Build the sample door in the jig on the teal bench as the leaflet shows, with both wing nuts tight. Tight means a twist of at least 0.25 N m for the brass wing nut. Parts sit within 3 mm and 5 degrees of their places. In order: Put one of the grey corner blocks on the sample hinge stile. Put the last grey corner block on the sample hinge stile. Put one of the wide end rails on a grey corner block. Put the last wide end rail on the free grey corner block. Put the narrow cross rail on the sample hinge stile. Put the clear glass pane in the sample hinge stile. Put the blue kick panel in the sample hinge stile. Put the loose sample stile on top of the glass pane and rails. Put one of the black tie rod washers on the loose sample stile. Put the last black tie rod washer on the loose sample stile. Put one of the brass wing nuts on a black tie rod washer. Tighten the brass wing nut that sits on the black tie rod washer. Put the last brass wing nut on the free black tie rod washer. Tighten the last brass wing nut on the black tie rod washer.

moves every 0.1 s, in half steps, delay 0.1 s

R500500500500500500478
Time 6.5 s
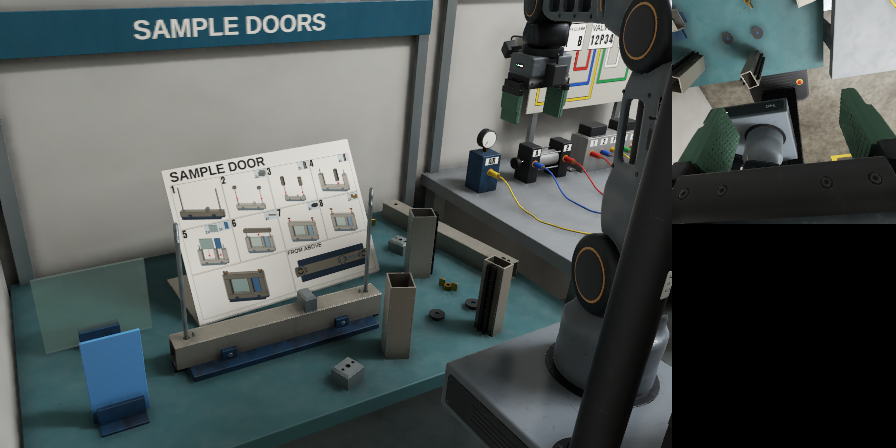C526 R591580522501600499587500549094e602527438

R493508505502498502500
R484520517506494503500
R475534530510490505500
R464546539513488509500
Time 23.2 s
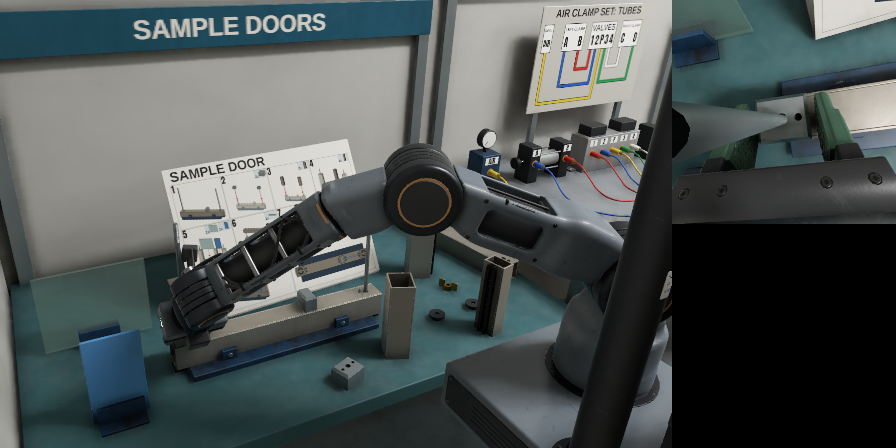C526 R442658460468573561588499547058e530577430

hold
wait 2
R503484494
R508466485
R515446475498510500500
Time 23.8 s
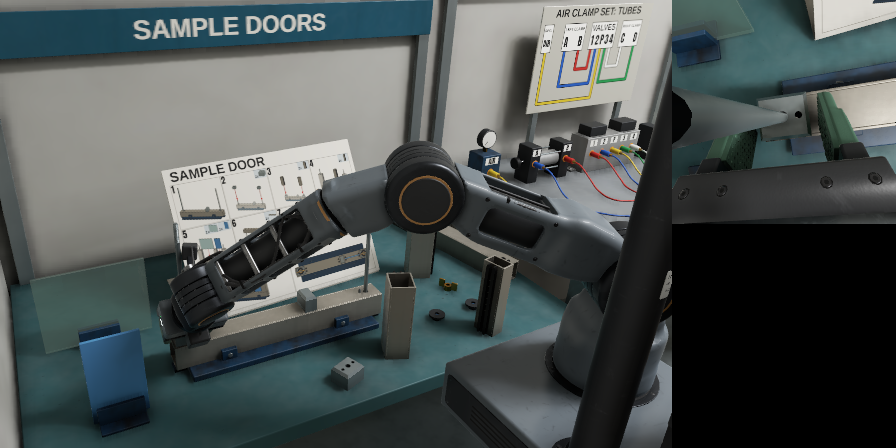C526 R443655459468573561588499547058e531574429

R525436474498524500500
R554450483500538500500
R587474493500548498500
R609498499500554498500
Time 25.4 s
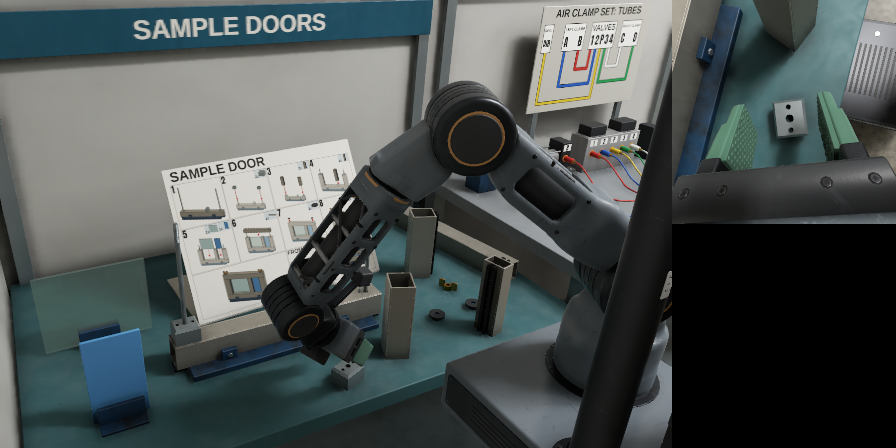C526 R512660454544572553578500437058e543556428

hold
hold
R500512500500502502500
R500524498
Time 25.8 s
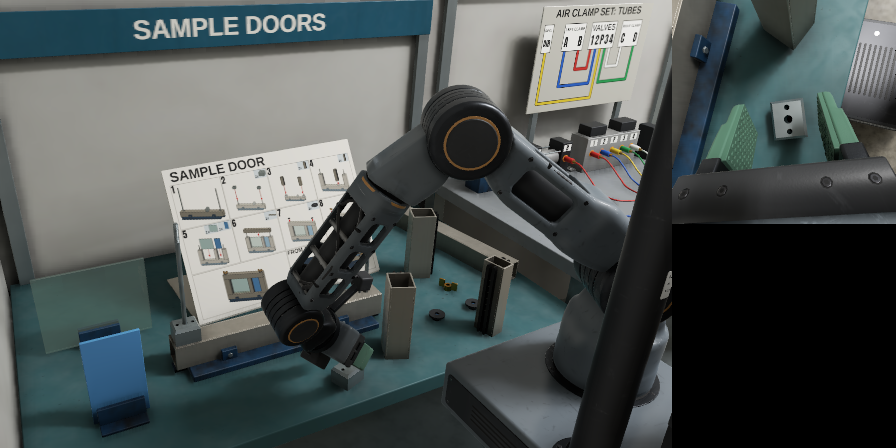C526 R512661454544573553577500437058e542557429

R500534498500502500500
R500540500
R500536500
R500526500
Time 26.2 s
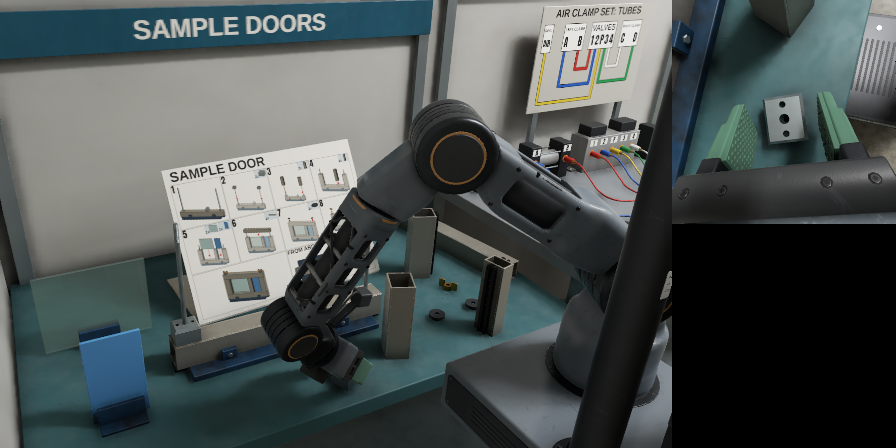C526 R512669453544573553577500436058e538562429

R500514500
hold
hold
hold
R500500500500500500463
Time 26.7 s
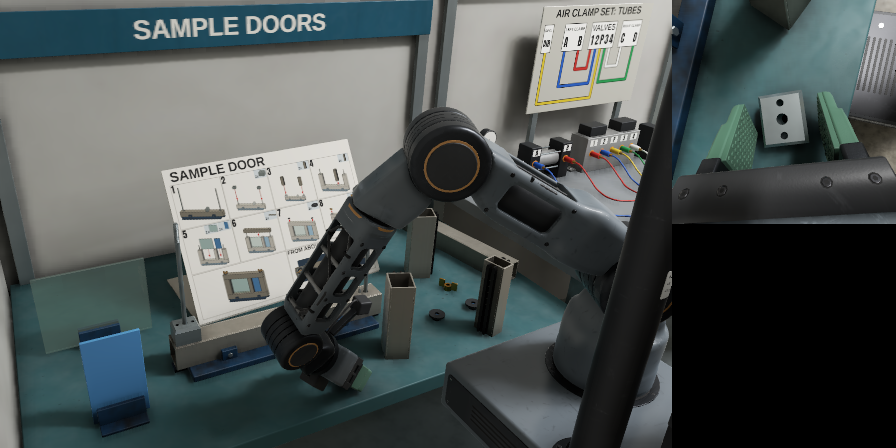C526 R512672453544573553577500436058e537564428

hold
hold
hold
hold
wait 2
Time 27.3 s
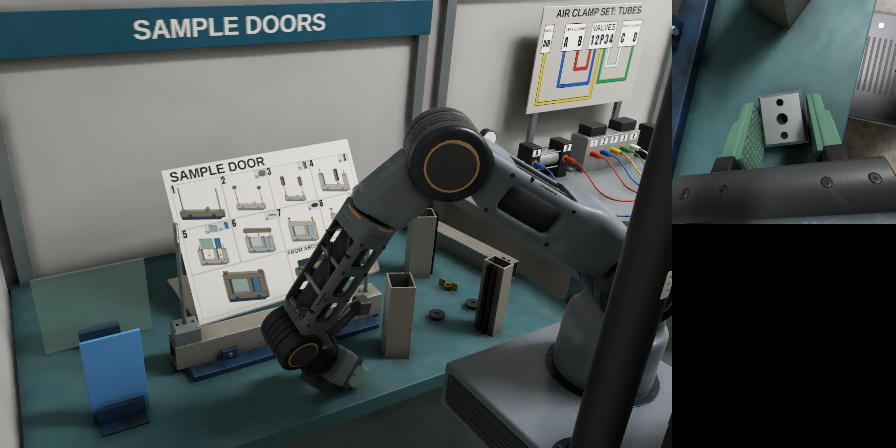C526 R512672453544573553577500436037e537564428

hold
R500488500500498500500
R500470502500494500500
R500448504500486500500
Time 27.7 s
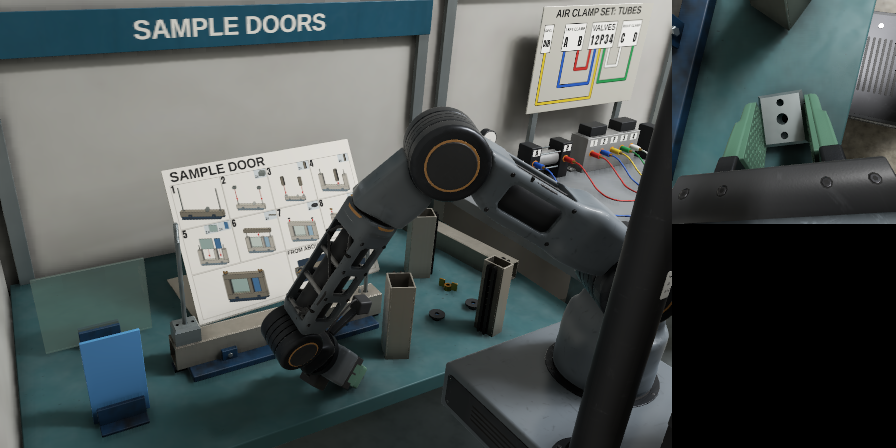C526 R512671453544573553577500436037e537563428

R499426506500476500500
R499406512500466500500
R500390518500458500500
R502384524500454498500
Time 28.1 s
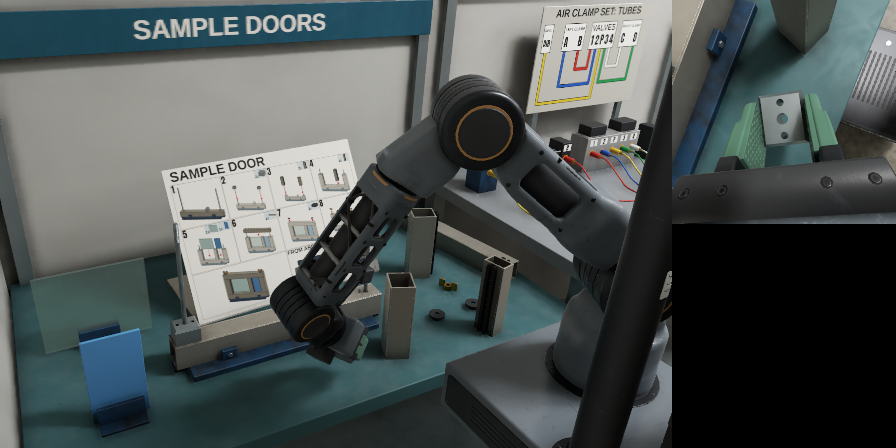C526 R511656455534573559587500451037e546551428

R501382530500454498500
R503384534502454500500
R504384537502454500500
R504384541500454500500
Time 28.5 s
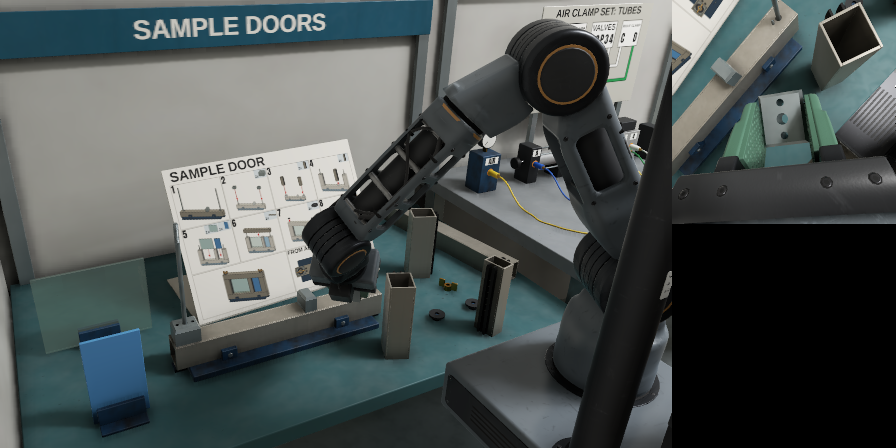C526 R511630461511573567599500484037e568535429

R504384543500454500500
R506386543502454500500
R506388543502454500500
R506388545500454500500
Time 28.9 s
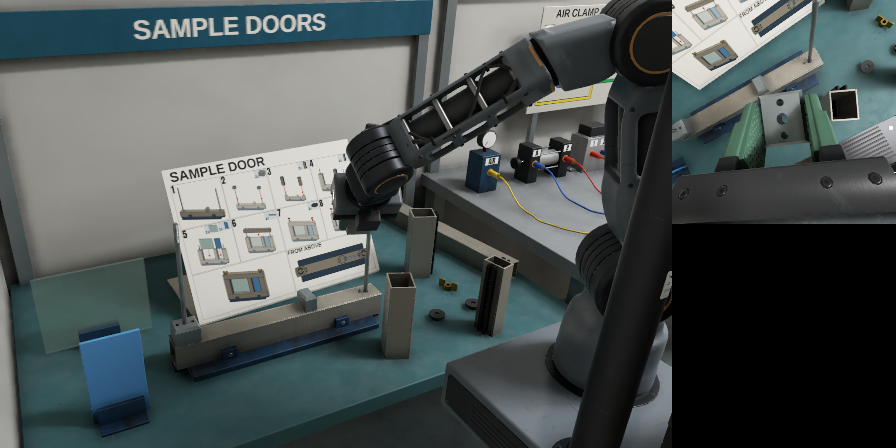C526 R512605470487573567598500520037e593527430

R506386545500452498500
R506386543502452498500
R506386541502452500500
R506388541502454500500
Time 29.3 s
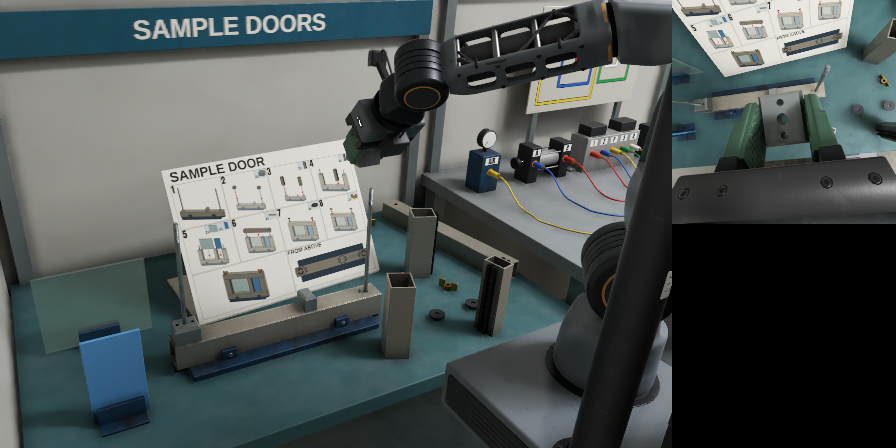C526 R513580480465574557585500553037e611527427

R506386543502452500500
R508388543500452500500
R508388545500452500500
R509406551502452500500
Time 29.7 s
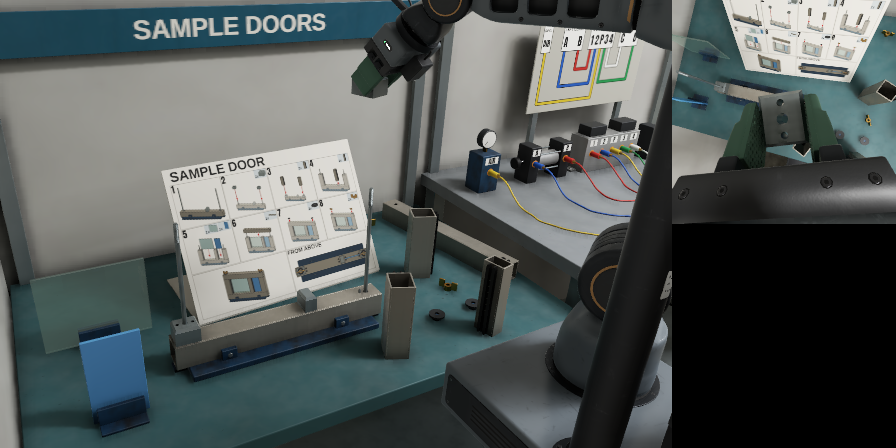C526 R515552491445574539558501581037e611527424

R512438561502452500500
R513496556502452500500
R507566533502452500500
R501610510500452500500
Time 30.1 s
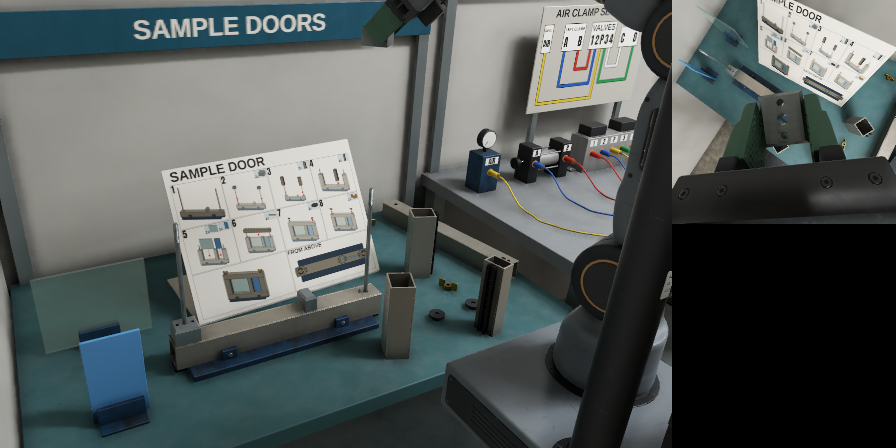C526 R517543502436574520530501595037e604527429

R500622500500452500500
R500624496500452500500
R503622492500454500500
R503616492500456500500
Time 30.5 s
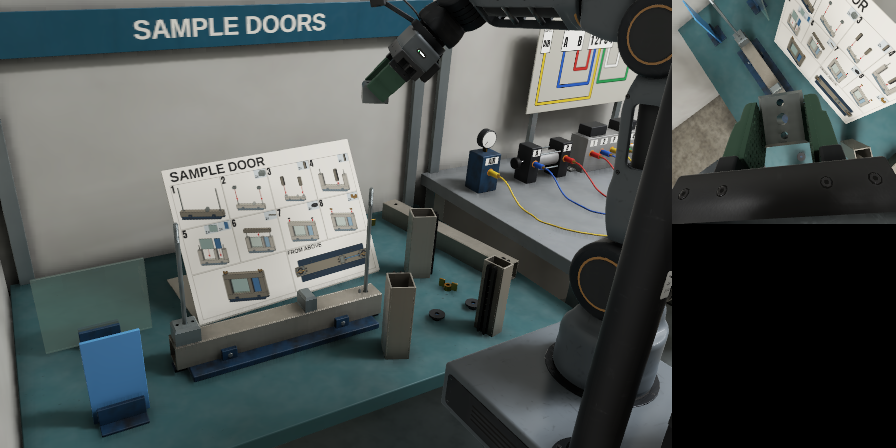C526 R518568502432573495494501600037e600527435

R503606494502458500500
R502592496502464500500
R500574496500470500500
R502558496500478498500
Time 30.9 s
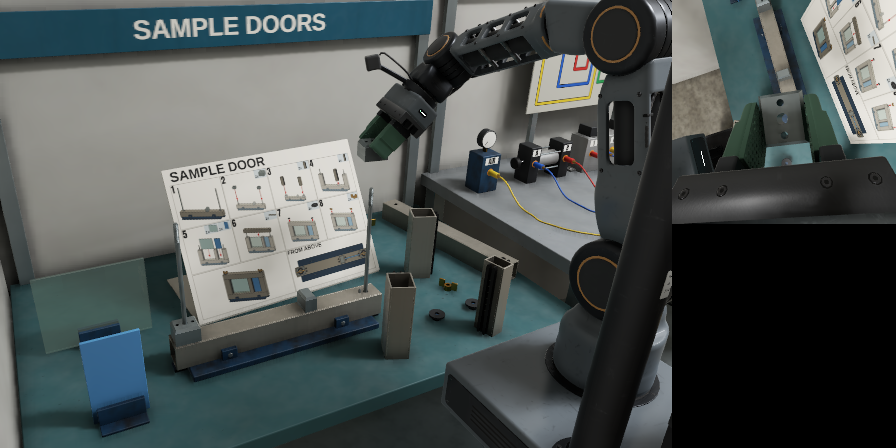C526 R518594501437573473461501592037e592530447

R502542498500488498500
R502524500
R500508500
hold
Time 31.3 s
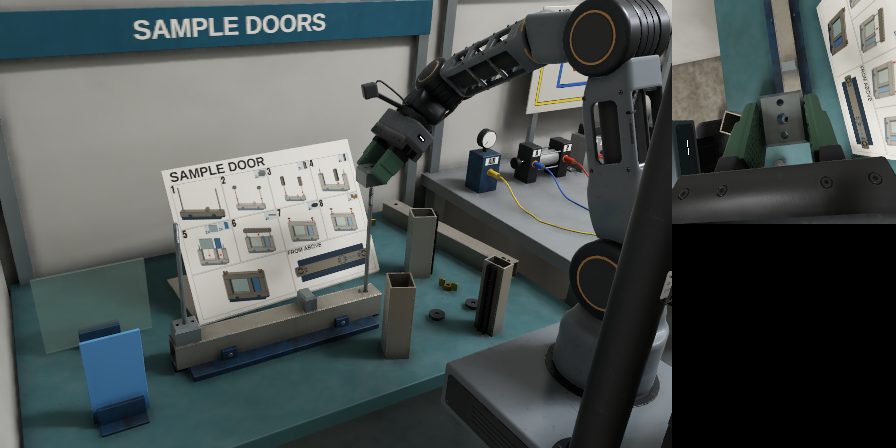C526 R519602500441574468454501589037e590531451

hold
hold
R500502500
R502504502
R502508502
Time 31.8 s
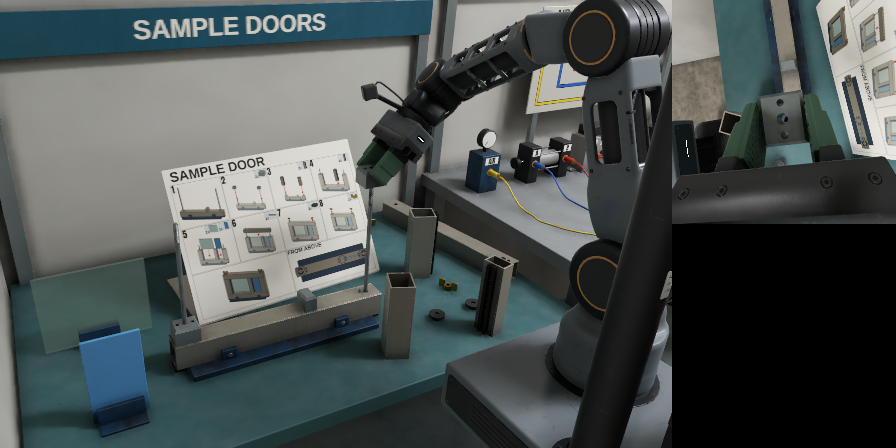C526 R518602500441574468454501589037e590531451

R500510500
R500510500
R500510500
R502510500
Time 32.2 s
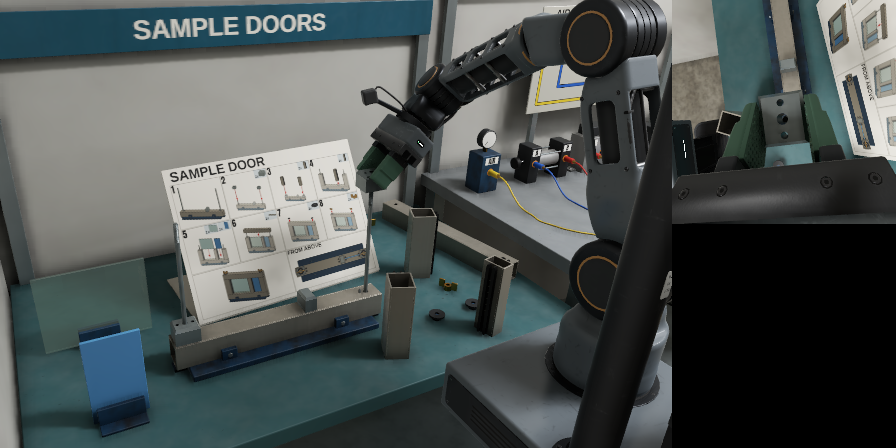C526 R518604500441574468454501589037e590531451

hold
R500500500500498500500
hold
hold
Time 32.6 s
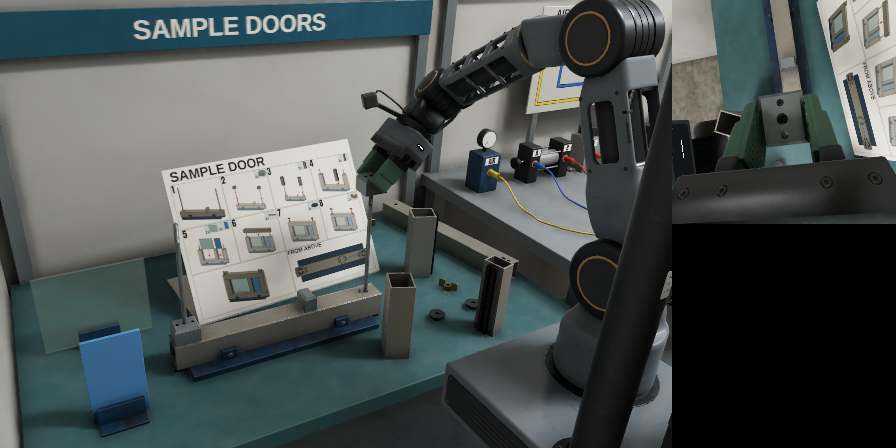C526 R519605500441574467453501588037e589531452

R500520500
R500544500
R500570500
R500584500
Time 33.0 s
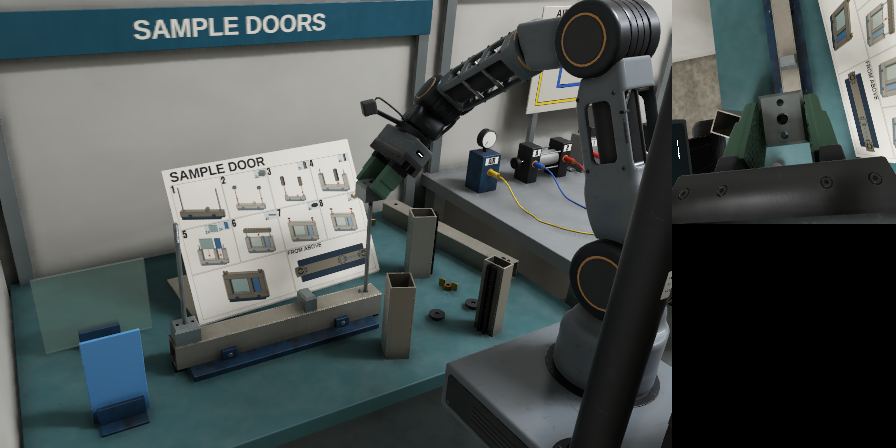C526 R519610500441574467453501588037e588532454

R500598502
R500604500
R500604502
R500598500
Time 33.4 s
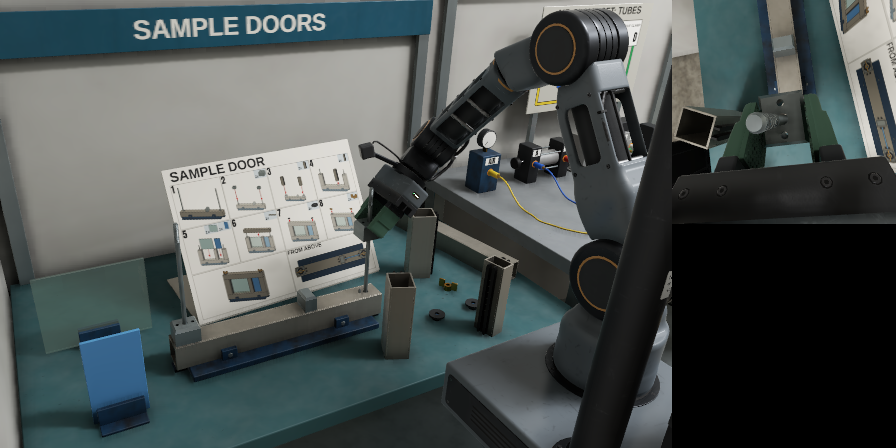C526 R519631500441574467452502588037e583537463

R500586500
R500570500
R500550500
R500536500
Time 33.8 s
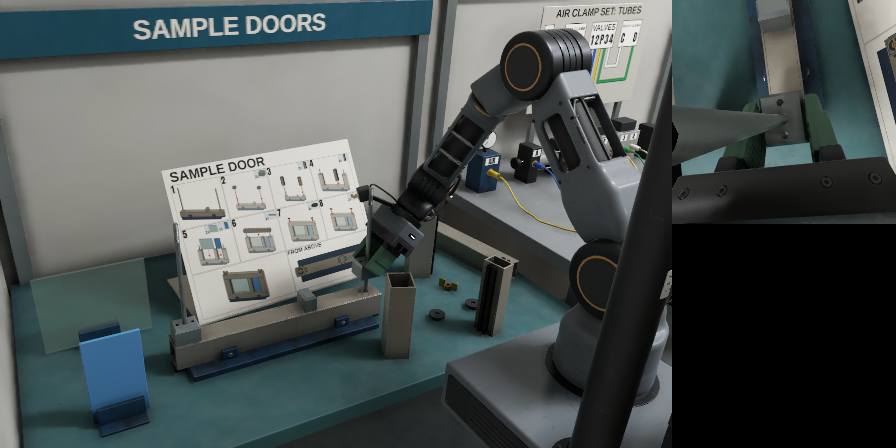C526 R519650500441574467452502588037e576545473

R500524500
R500518500
R500514500
R500512500
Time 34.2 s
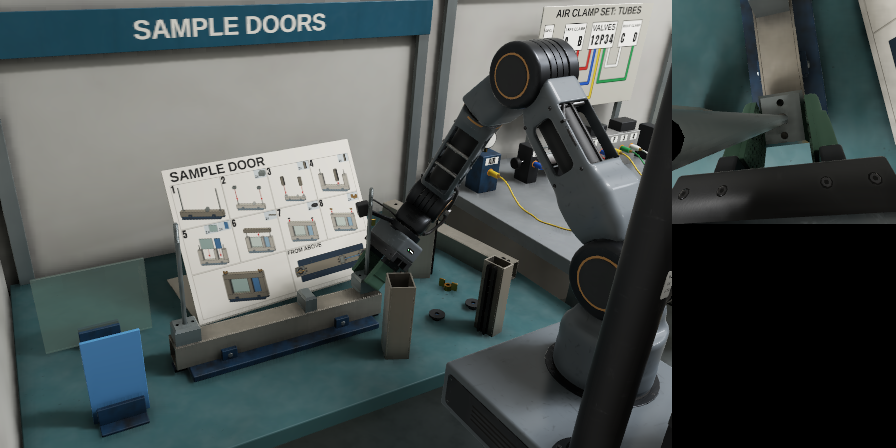C526 R519656500441574467453501588037e574549476

R500506500
hold
hold
R500500500500500500514
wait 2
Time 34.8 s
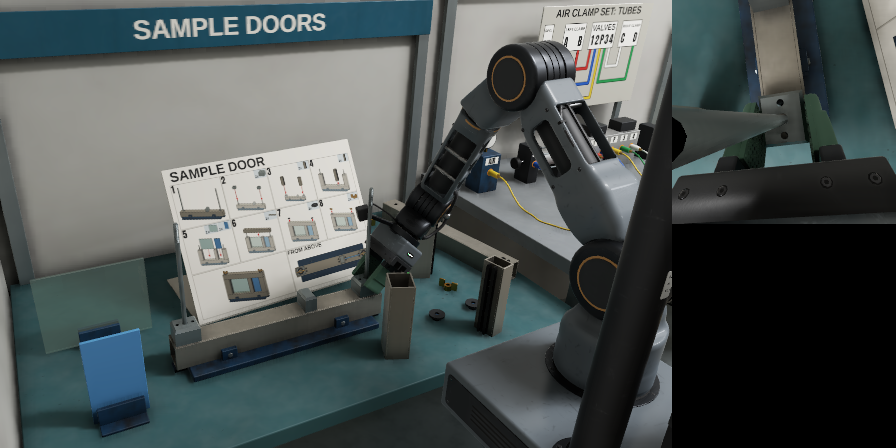C526 R519658500441574467453501588037e574550477

hold
hold
hold
hold
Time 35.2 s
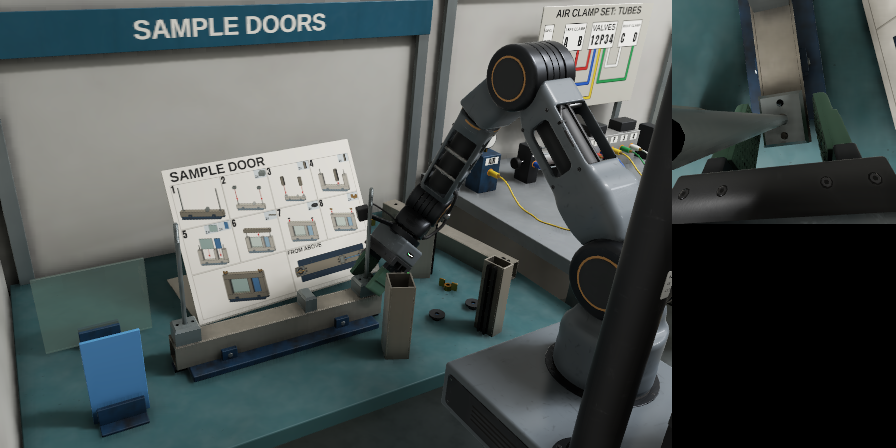C526 R519658500441574467453501588051e574550477

hold
R508484505500500500515
R517466510500502498500
R527448515507506489500
R532438521513510475500
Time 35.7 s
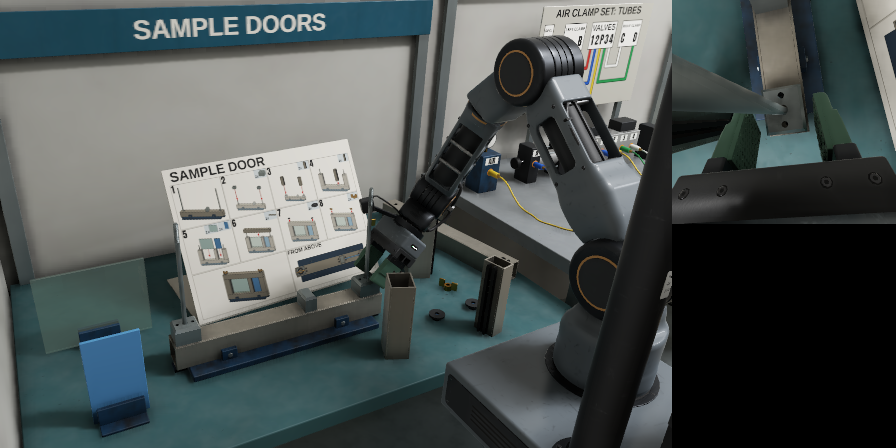C526 R521653501442575468454502589052e576548475

R533438535516514463500
R533446554518518456500
R537454572519520452500
R542462579517520451500
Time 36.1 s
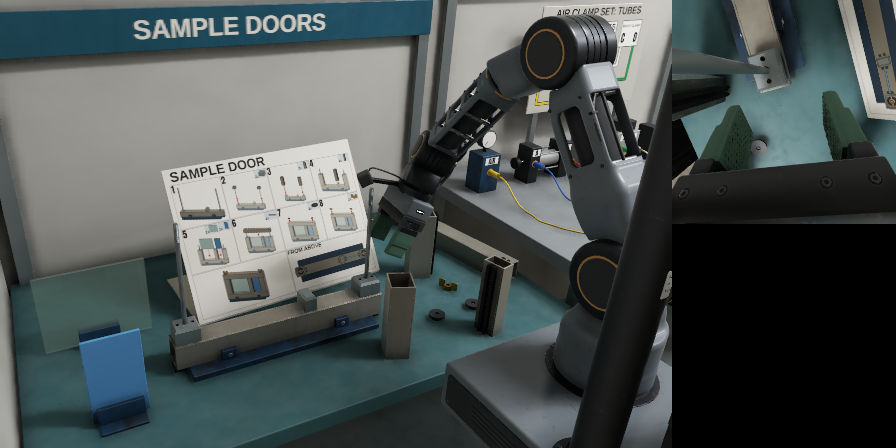C526 R529640511463591484464501593066e582539465

R544468583517518449500
R544470583515518449500
R544472583513520449500
R544476579511520451500
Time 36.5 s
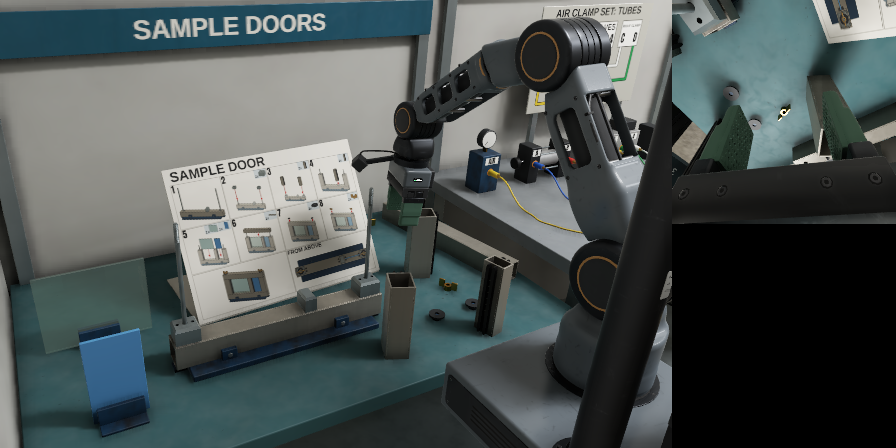C526 R538633528497600498478501598066e580540466

R539486570508516457500
R531498555506512464500
R517512532502508478500
R505520511501504490500
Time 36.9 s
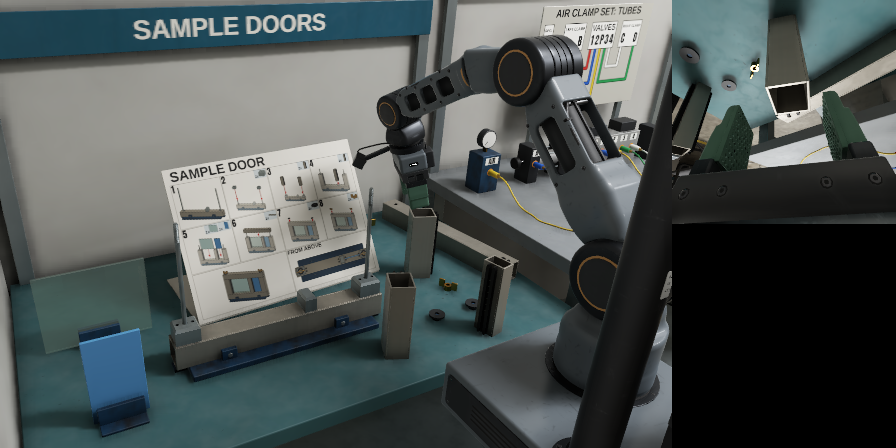C526 R546631542526597502489501599066e575547474

R502514500
R500506500
hold
hold
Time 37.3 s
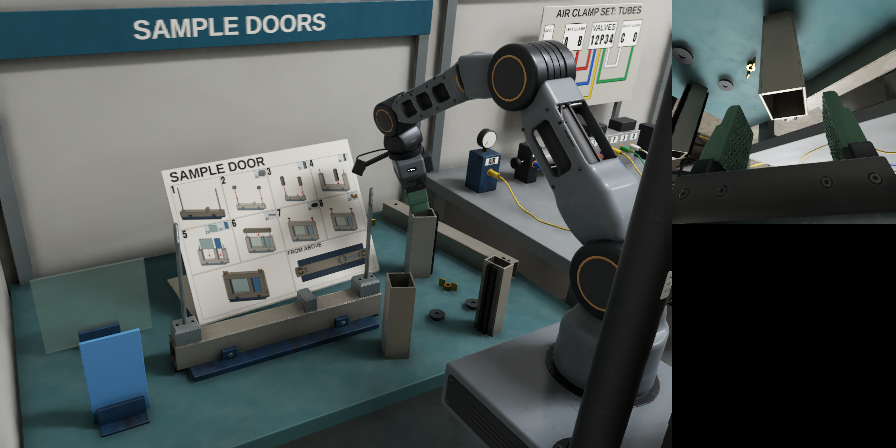C526 R546633542528596502490501600066e574550476

R500510500
R500524500
R500534500
R500536500
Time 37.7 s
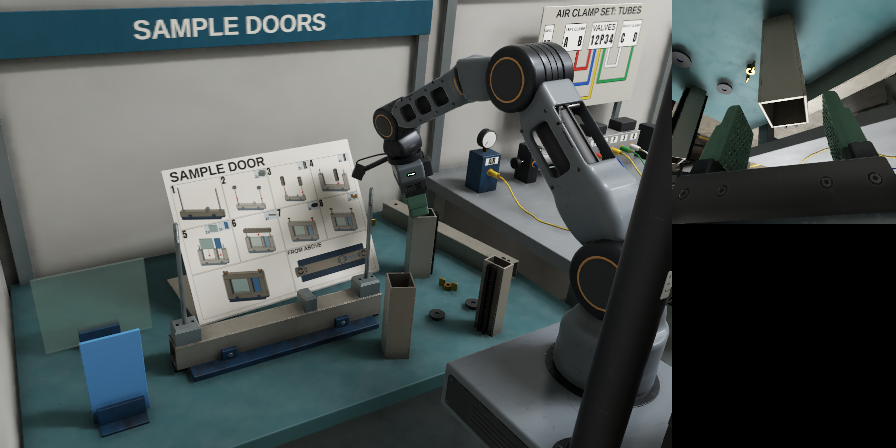C526 R546638542528596502490501600066e573551478

R500536500
R500538500
R500530500
R500520500
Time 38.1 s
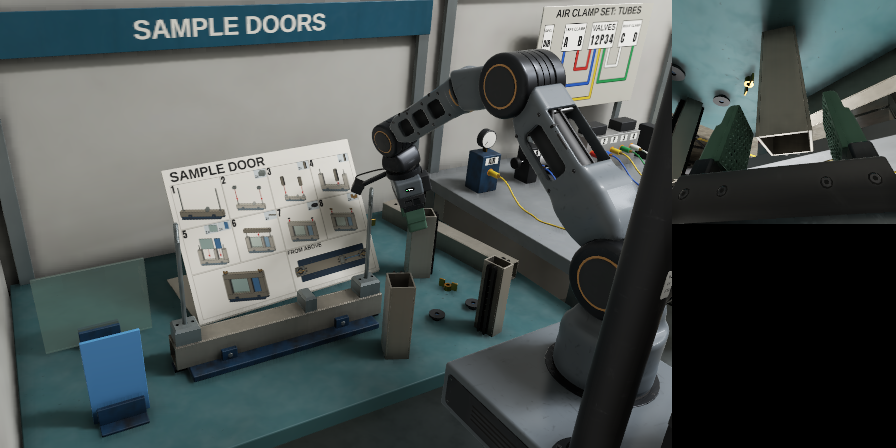C526 R546645542528596502490501600066e572553479

hold
R500502500
hold
hold
R500500500500500500462
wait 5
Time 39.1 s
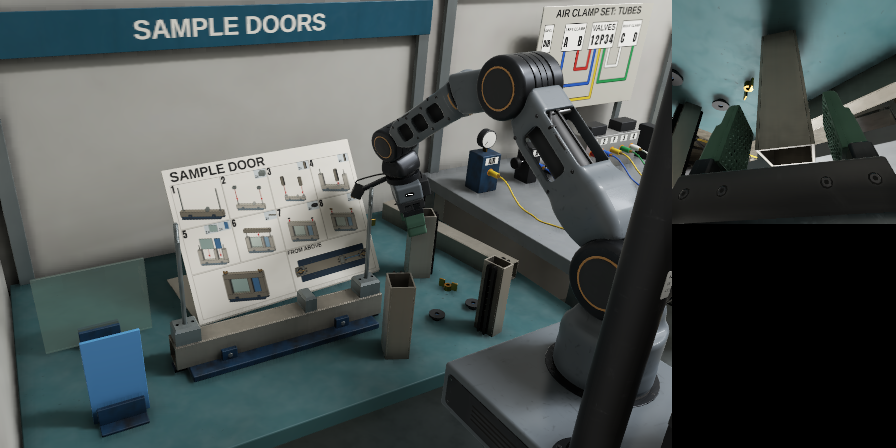C526 R546647542528596502490501600066e572554480

hold
hold
hold
hold
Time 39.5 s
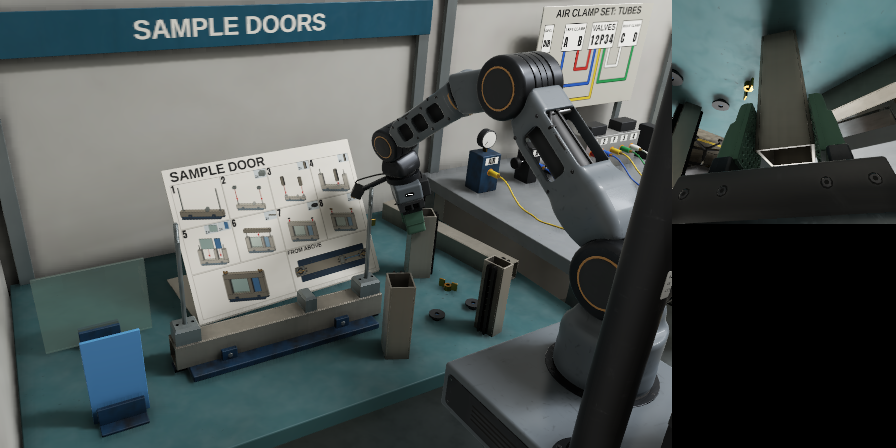C526 R546647542528596502490501600044e572554480

R500490500
R500474500
R500450500
R500430500
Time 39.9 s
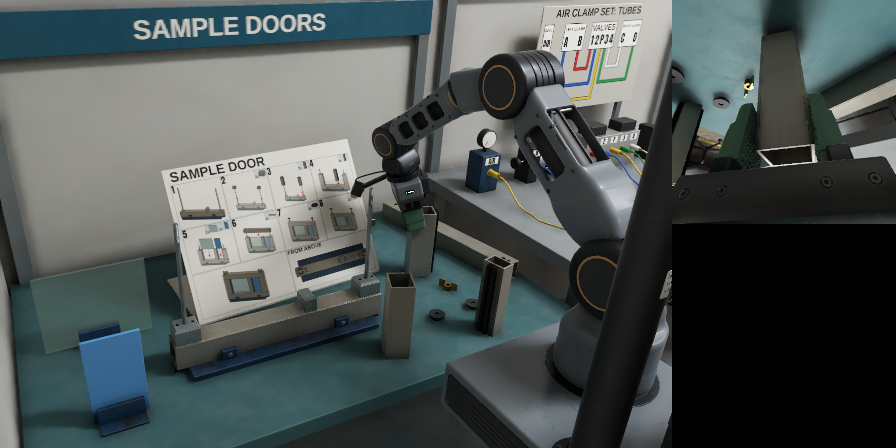C526 R546644542528596502490501600044e572553479

R500410500
R500396500
R500390500
R500390500
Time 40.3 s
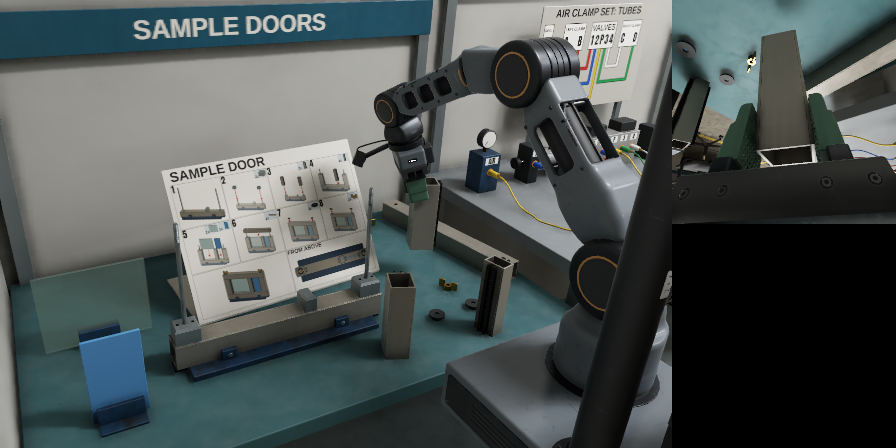C526 R546626543528596502490501600044e575547474

R500398500
R500412500
R500430502
R500444502
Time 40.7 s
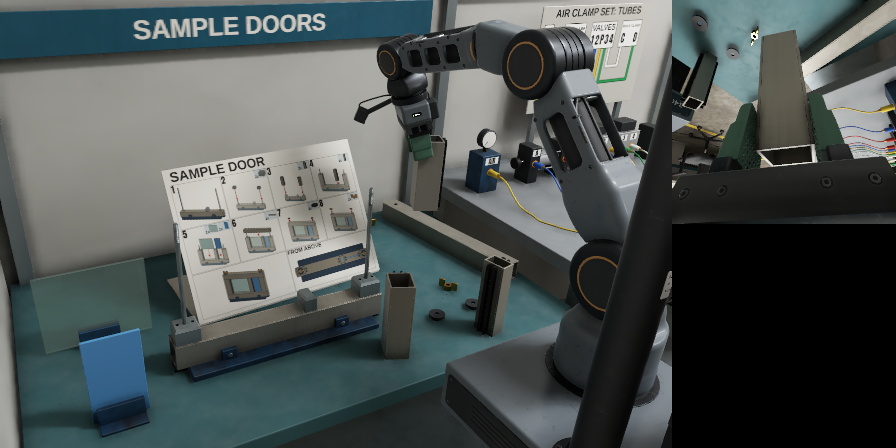C526 R546604543528596502490501600044e577544471

R500464500
R500484498
R500496500
hold
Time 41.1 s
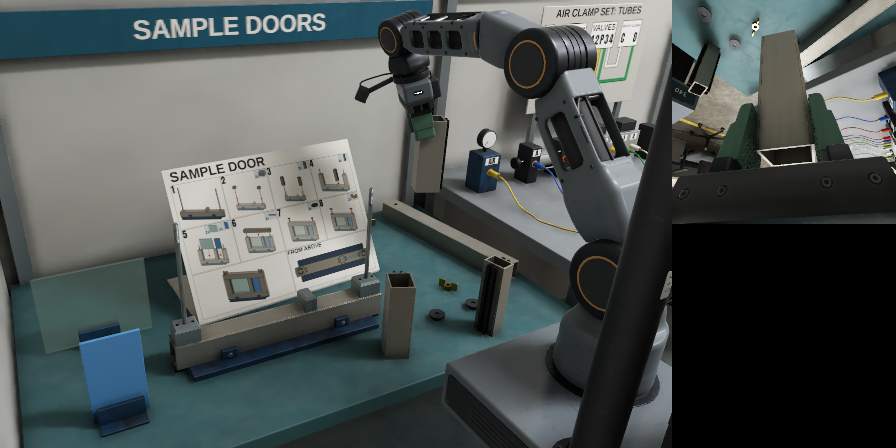C526 R546595543528596502490501600044e578543470

hold
B500500502
B500500509
B500500520
B500500530
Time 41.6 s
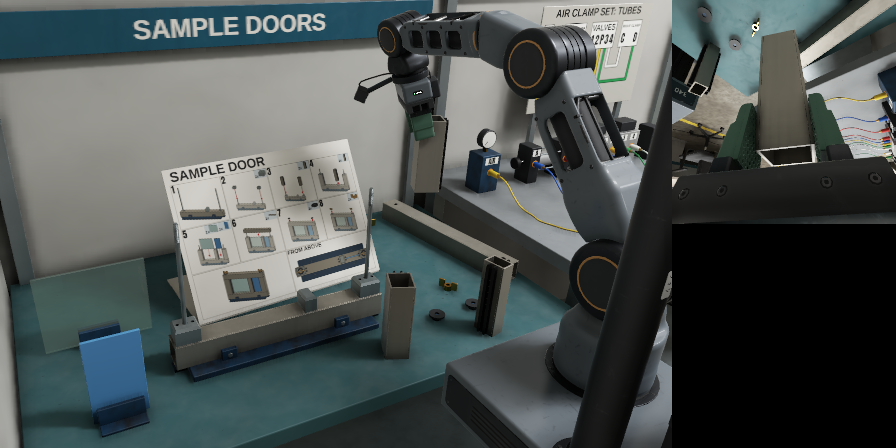C526 R545595542528596502490501599044e577543470

R498498498 B500500539
B500500548
B500500556
R498498498 B500500562
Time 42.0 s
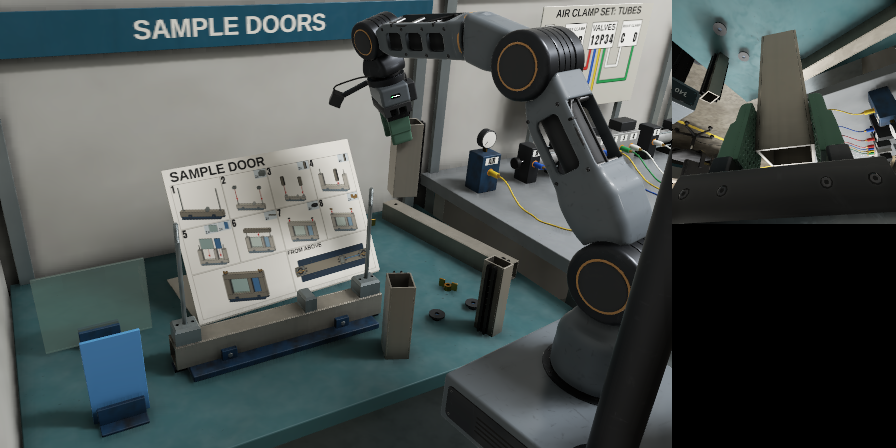C526 R531595534528596506478501598044e571543466

B500500568
B500500573
B500500576
R500500500500498500500 B500500579
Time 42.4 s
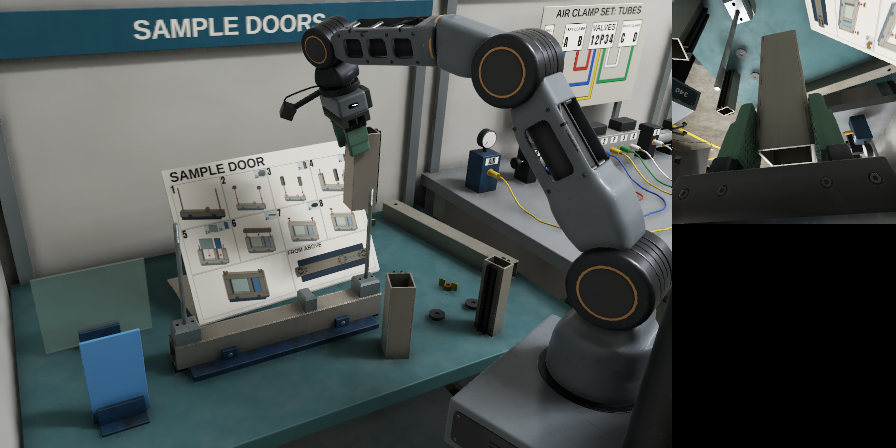C526 R508595515526596511459501591044e562543457

B500500580
B500500581
B500500579
B500500576
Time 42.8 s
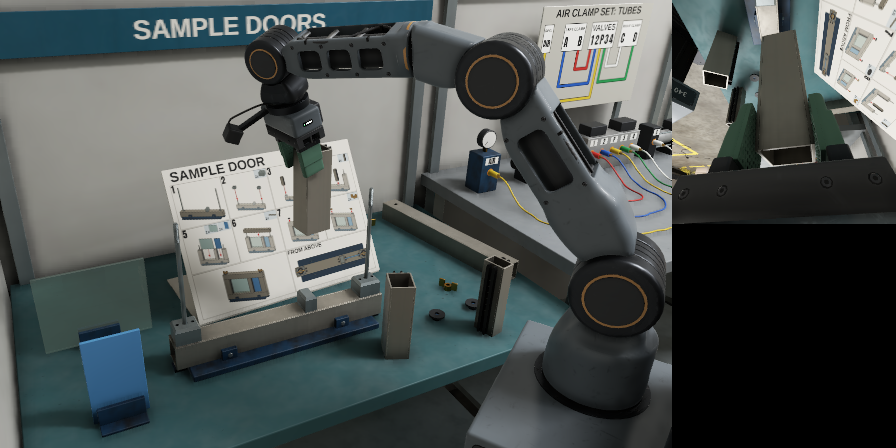C526 R488596488522596517438501578044e554543444

B500500572
B500500567
B500500560
B500500553
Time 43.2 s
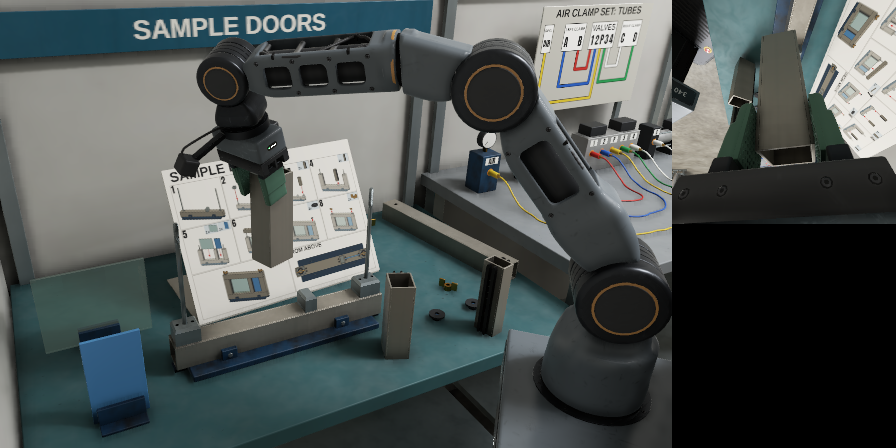C526 R474596456518596522421501561044e549543428

B500500544
R502498502 B500500535
B500500526
B500500516
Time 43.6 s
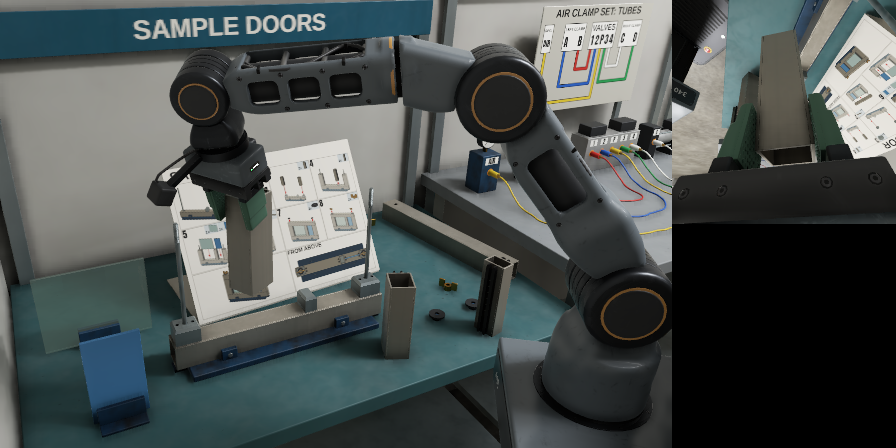C526 R471596440515596524414501551044e548543422

R500498502500502500500 B501500506
B507500500
B520500499
B534500500
